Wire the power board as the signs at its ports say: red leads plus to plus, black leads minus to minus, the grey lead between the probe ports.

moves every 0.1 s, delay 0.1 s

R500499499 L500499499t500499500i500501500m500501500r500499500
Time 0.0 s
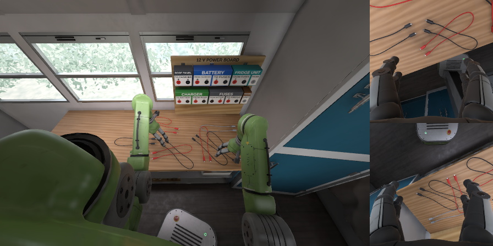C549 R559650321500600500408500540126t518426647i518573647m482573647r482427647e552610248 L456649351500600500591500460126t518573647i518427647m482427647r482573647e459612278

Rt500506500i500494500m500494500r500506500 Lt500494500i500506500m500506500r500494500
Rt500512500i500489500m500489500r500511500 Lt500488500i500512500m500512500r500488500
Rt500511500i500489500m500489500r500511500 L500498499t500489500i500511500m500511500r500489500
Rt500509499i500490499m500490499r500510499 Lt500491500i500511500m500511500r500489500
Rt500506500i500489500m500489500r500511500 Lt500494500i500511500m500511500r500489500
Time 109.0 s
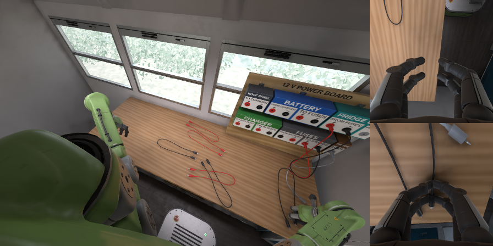C549 R642702265504600505590499457000t518499646i518507647m482512644r482489644e571622232 L409649352500600500462500408026t518521647i518479647m482479647r482521647e445611288

R497493501
R497480502500504501500i500447447
R498466503500509501500
R497457504501519501500
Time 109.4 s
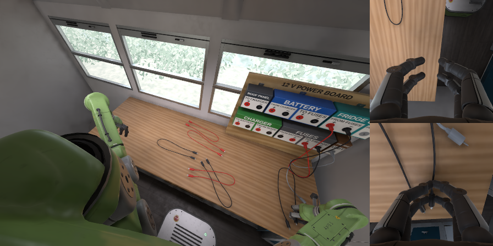C549 R640694265503600505588500452000t518499646i518507647m482512644r482489644e569620231 L409649352500600500462500408026t518521647i518479647m482479647r482521647e445611288

R496455505501528502500
R495457507500534503500e500497502 Le500499500
R495462510500536503500
R494467513501536503500
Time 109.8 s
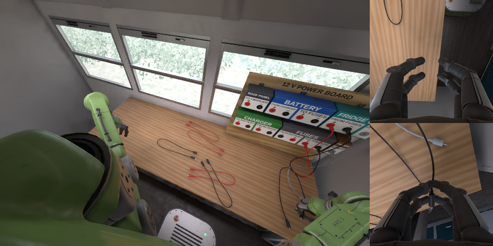C549 R639676269503600505558502419000t518499646i518507647m482512644r482489644e568616232 L409648352500600500462500408026t518521647i518479647m482479647r482521647e445610288

R493470516501536502500
R491475518500536502500
R491478520500536502500
R490482521501536503500
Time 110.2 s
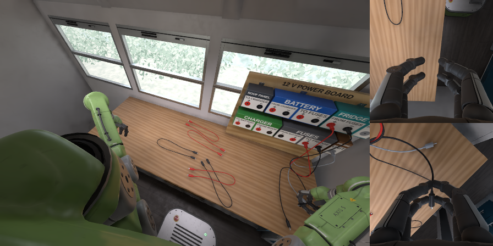C549 R635665276503600504510504401000t518499646i518507647m482512644r482489644e569614234 L409648352500600500462500408026t518521647i518479647m482479647r482521647e445610288

R490484522501536503500
R490486523501535502500
R489487524500535502500
R489488524500536502500
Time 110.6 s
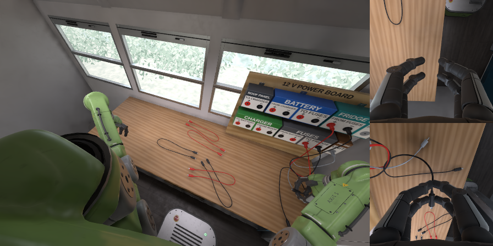C549 R631659286502600504460504409000t518499646i518507647m482512644r482489644e570614238 L409648352500600500462500408026t518521647i518479647m482479647r482521647e445610288

R489488524501536502500
R489489524501536502500
R489488524501536502500
R490488525501535502500
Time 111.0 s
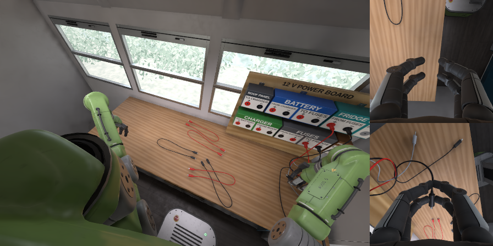C549 R626654297501600504419503441000t518499646i518507647m482512644r482489644e572614244 L409648352500600500462500408026t518521647i518479647m482479647r482521647e445610288

R491489527501535501500
R493490530500536501500e507492520
R495491532500536502500e509489522
R499492536501536502500e512491527 Le500499500
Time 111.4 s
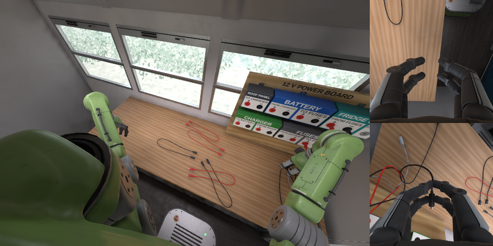C549 R623651309501600503401502488000t518499646i518507647m482512644r482489644e575612252 L409649352500600500462500408026t518521647i518479647m482479647r482521647e445611288

R504495539501535501500
R509497541501531501500
R513500540501526501500
R514502535501516500500
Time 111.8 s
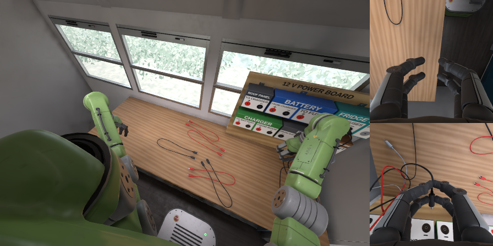C550 R627649328500600502406500535000t518499646i518507647m482512644r482489644e582609265 L409648352500600500462500408026t518521647i518479647m482479647r482521647e445610287

R512502528
R509501519501501500500
R506500510
R503500504
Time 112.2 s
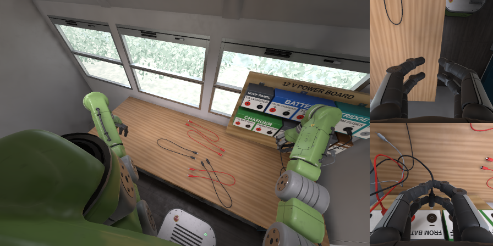C550 R630650336500600502407499538000t518499646i518507647m482512644r482489644e586606273 L409648351500600500462500408026t518521647i518479647m482479647r482521647e445610287

R502500501
R501500500501500499500
R501499500
hold
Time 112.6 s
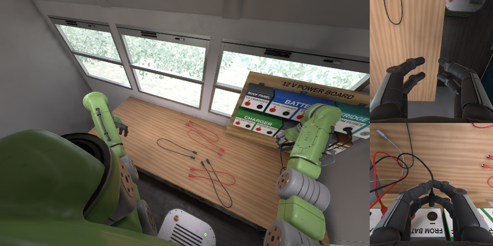C550 R631650336501600503407500538000t518499646i518507647m482512644r482489644e587606274 L409648351500600500462500408026t518521647i518479647m482479647r482521647e445610287

hold
hold
hold
hold
hold
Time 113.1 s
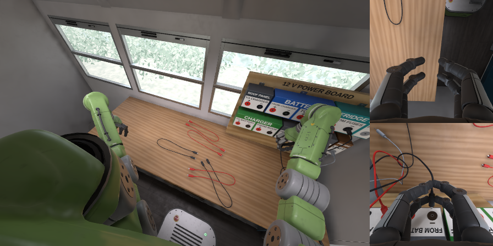C550 R631650336501600503407500538000t518499646i518507647m482512644r482489644e587606273 L409648351500600500462500408026t518521647i518479647m482479647r482521647e445610287

hold
R502503504500499500500e502494503
R503506509501498500500
R504504511501498500500
R503501508
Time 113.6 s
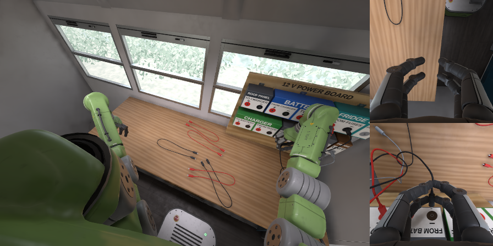C549 R632653339501600503407500536000t518499646i518507647m482512644r482489644e588605276 L409649352500600500462500408026t518521647i518479647m482479647r482521647e445610287

R503498506
R503499505
R503499505
R502499504
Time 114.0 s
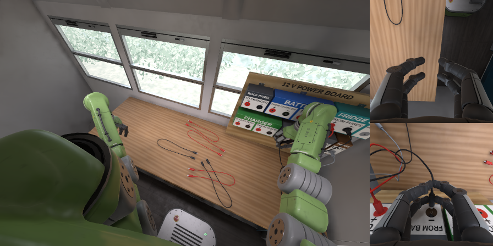C550 R633653342501600504407500536000t518499646i518507647m482512644r482489644e589603278 L409649351500600500462500408026t518521647i518479647m482479647r482521647e445610287

R502499504
R502499504
R501495502
R500491500
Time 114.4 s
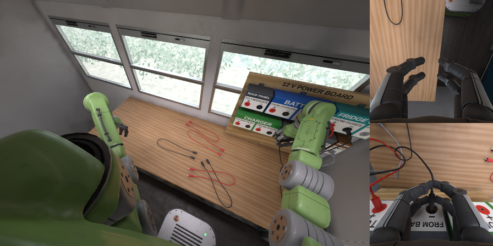C550 R634653344501600503407499536000t518499646i518507647m482512644r482489644e590601279 L409649351500600500462500408026t518521647i518479647m482479647r482521647e445610287

hold
R500495501
R501497502501500499500
R502497504
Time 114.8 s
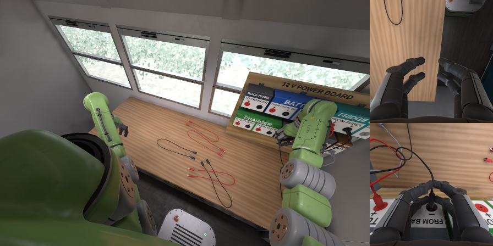C550 R634652344501600503407499536000t518499646i518507647m482511644r482489644e590601280 L409649351500600500462500408026t518521647i518479647m482479647r482521647e445610287

R503497506
R504496509
R504496509502500499500
R505496509504500498500
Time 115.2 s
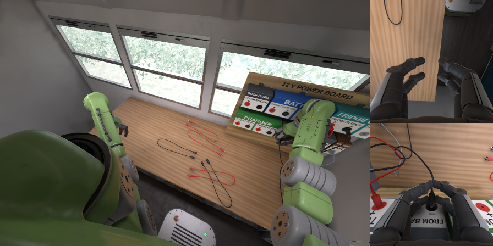C549 R635652347501600503407500536000t518499646i518507647m482512644r482489644e591599283 L409649352500600500462500408026t518521647i518479647m482479647r482521647e446610289

R505498508
hold
R503497504500500499500
R501497501499500500500
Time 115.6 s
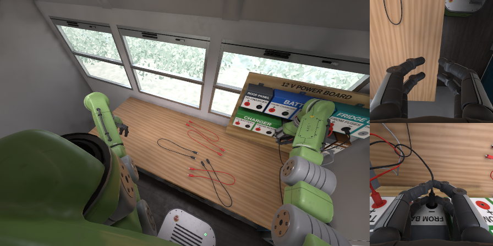C549 R635652348502600505407500536000t518499646i518507647m482512644r482489644e592600283 L409649352500600500462500408026t518521647i518479647m482479647r482521647e446610289

R500497499
R499497497
hold
R499498497
